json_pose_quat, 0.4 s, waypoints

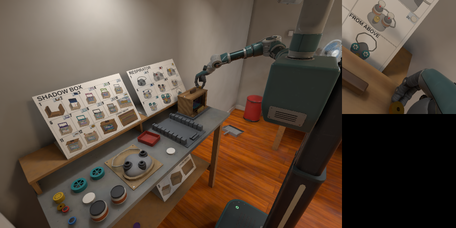R 605 -332 1008, 0 -1 -100, 100 -7 0, 19, tips 15 30 123, 24 64 125, 6 65 125, -10 41 64, -21 39 58. Base. Camera 24 702 1447, 56 -66 -50, -77 -63 -4
{"arm": {"position": [0.605, -0.332, 1.008], "rotation": [0.002, 0.732, 0.681, -0.002], "gripper": 0.019, "thumb": [0.015, 0.030, 0.123], "index": [0.024, 0.064, 0.125], "middle": [0.006, 0.065, 0.125], "ring": [-0.010, 0.041, 0.064], "little": [-0.021, 0.039, 0.058]}, "base": [0.000, 0.000, 0.000]}

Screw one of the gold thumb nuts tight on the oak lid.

{"arm": {"position": [0.606, -0.332, 1.009], "rotation": [-0.002, 0.854, 0.521, 0.003], "gripper": 0.003, "thumb": [0.016, 0.039, 0.121], "index": [0.023, 0.059, 0.124], "middle": [0.006, 0.060, 0.123], "ring": [-0.010, 0.040, 0.060], "little": [-0.020, 0.041, 0.054]}}
